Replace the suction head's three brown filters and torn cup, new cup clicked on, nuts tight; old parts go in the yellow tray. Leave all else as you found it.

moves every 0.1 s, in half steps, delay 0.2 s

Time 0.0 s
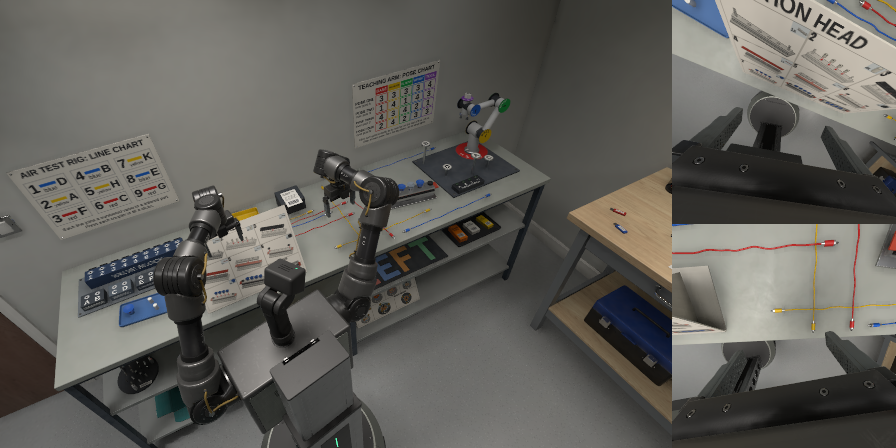C544 R485756535500600500581500559110e519693482 L385740475500600500581500559110e387685399

hold
R500498500 L500498500
R500492500e500492500 L500492500e500492500
R500484500e500484500 L500484500e500484500
R499476498e501476502 L499478498e500476500
R499470498e501472502 L499472498e500470500
R500464500e500464500 L500464500e500462500
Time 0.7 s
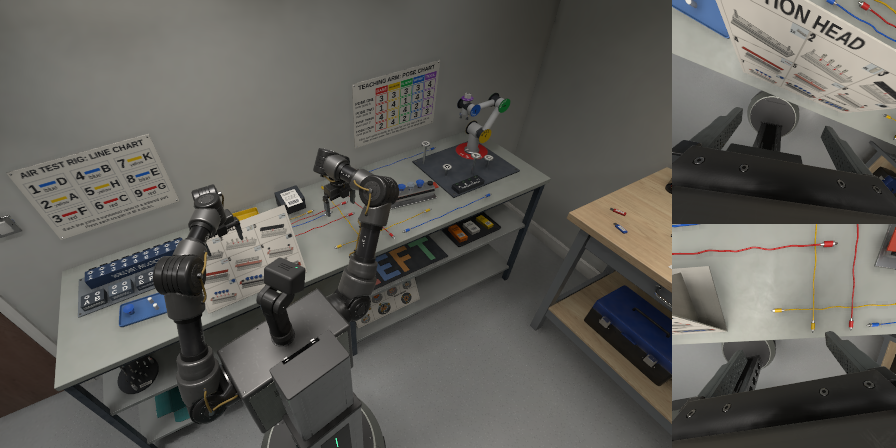C544 R485755536500600500581500559110e519691482 L385738475500600500581500559110e388683399

R500458500e499458498 L500456500e500458500
R500450500e496452498 L500450500e503456501
R499442498e493450495 L502444499e504454500
R500446500e494450497 L499446498e504454500
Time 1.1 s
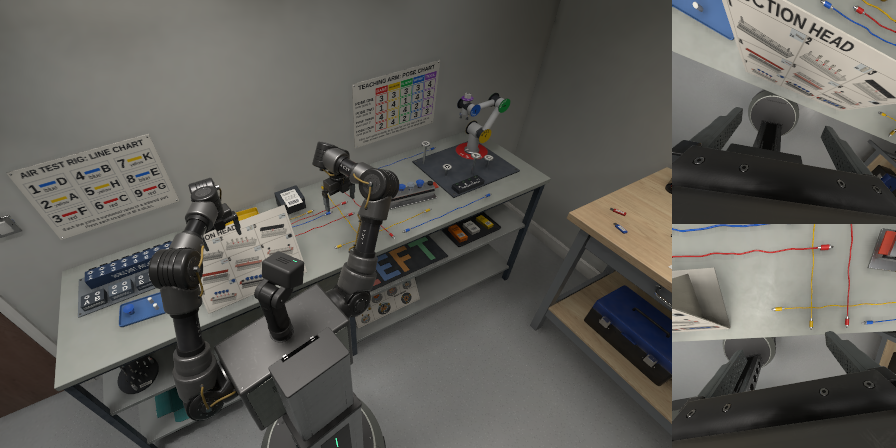C544 R485748535500600500581500559110e519684482 L385731475500600500581500559110e388676399

R500454500e500454500 L499454498e500456500
R500456500e500456500 L500456500e500456500
R500456500e500456500 L500454500e500456500
R500458500e503456501 L500458500e500456500
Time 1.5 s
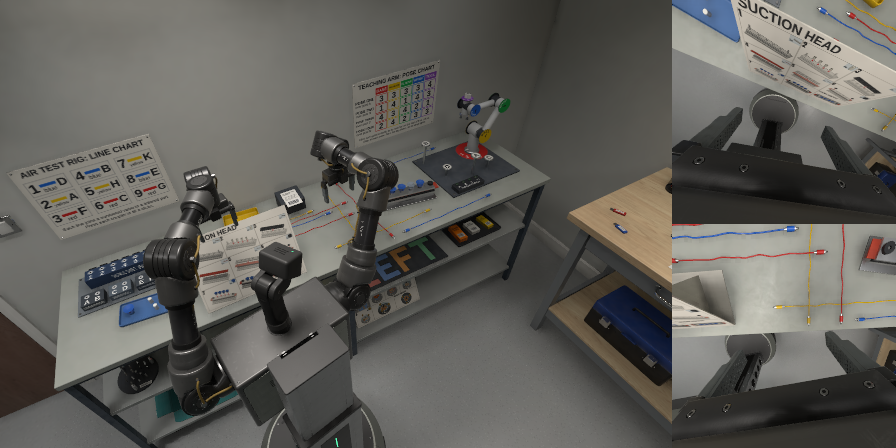C544 R485737535500600500581500559110e518674481 L385720475500600500581500559110e388667399

R499456498e503456501 L500458500e498456501
R499454498e500456500 L500456500e500456500
R500456500e500456500 L500454500e500456500
R500456500e500456500 L499454498e500456500
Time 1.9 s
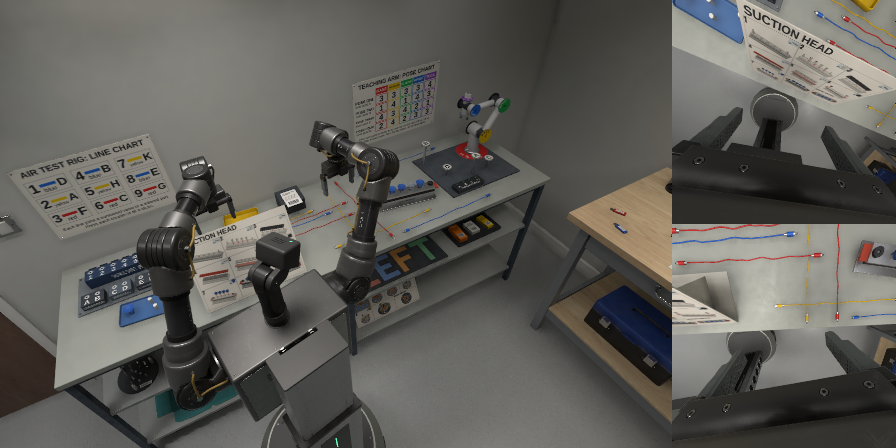C544 R485728535500600500581500559110e518665482 L385711475500600500581500559110e388658399

R500456500e500456500 L499456498e500456500
R500456500e500456500 L500458500e499456498
R499458498e503458501 L500460500e499456498
R499456498e500456500 L500456500e500456500
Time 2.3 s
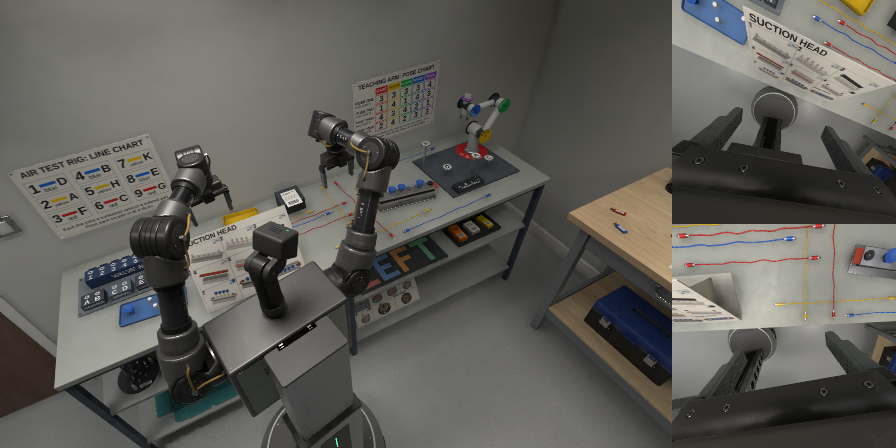C544 R485719535500600500581500559110e518656481 L385702475500600500581500559110e388649399

R500454500e500454500 L499454498e500456500
R500452500e499454498 L499452498e500456500
R500454500e500456500 L500456500e500456500
R500456500e500456500 L500456500e500456500
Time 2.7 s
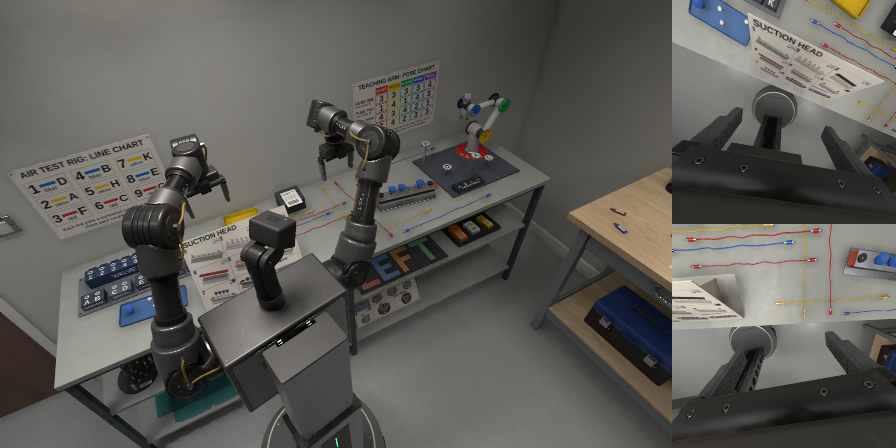C544 R485710535500600500581500559110e518647481 L385693475500600500581500559110e388640399

R500456500e500456500 L500456500e500456500
R500458500e502456499 L500456500e500456500
R499456498e500456500 L500456500e500456500
R499456498e503456501 L499458498e500456500
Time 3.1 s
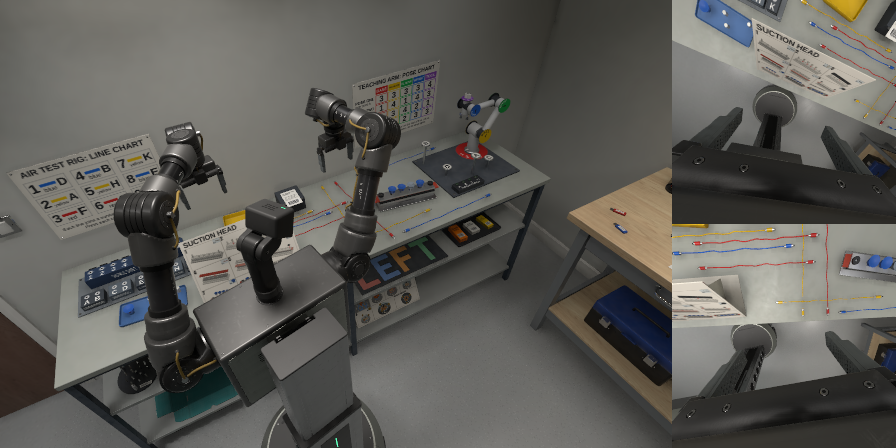C544 R485701536500600500581500559110e518638481 L385684475500600500581500559110e388631399

R500454500e501456502 L499456498e500456500
R500456500e500456500 L500456500e500456500
R500456500e500456500 L500454500e500456500
R499456498e499456498 L500454500e500456500
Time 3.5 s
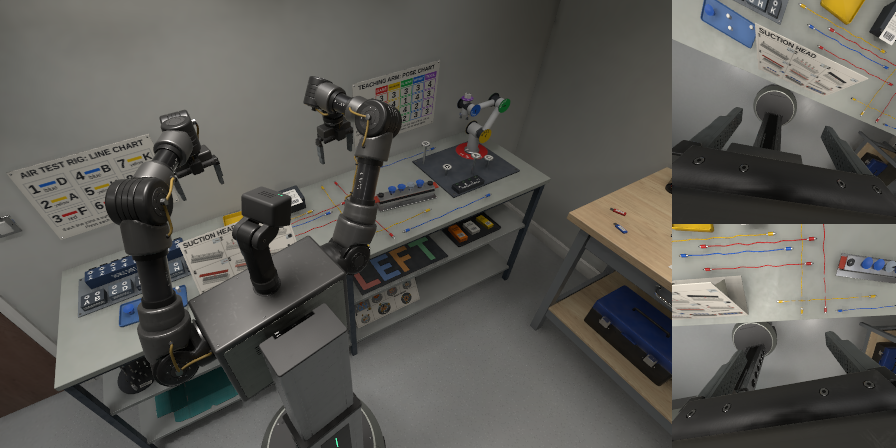C544 R485692535500600500581500559110e518629482 L385675475500600500581500559110e388622399

R499456498e500456500 L500456500e500456500
R500456500e502456499 L499456498e500456500
R500456500e500456500 L499458498e500456500
R500456500e500456500 L500458500e500456500
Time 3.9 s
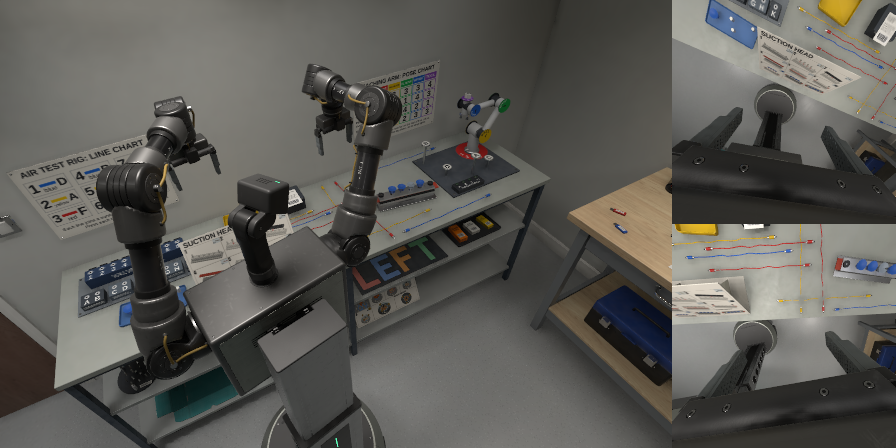C544 R485683535500600500581500559110e518620481 L385666475500600500581500559110e388613399

R500456500e500456500 L500456500e500456500
R500458500e503458501 L500458500e500456500
R501460497e505460501 L500460500e497456499
R501466497e509462504 L499466498e496456500
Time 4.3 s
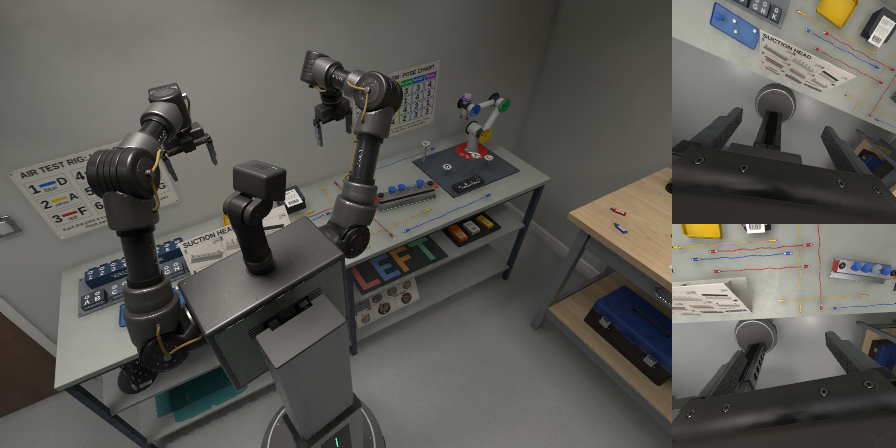C544 R485674536500600500581500559110e518611481 L385657475500600500581500559110e388604399

R500474500e506470503 L499474498e496464500
R498482501e504480502 L502482499e497478499
R500490500 L500490500
hold
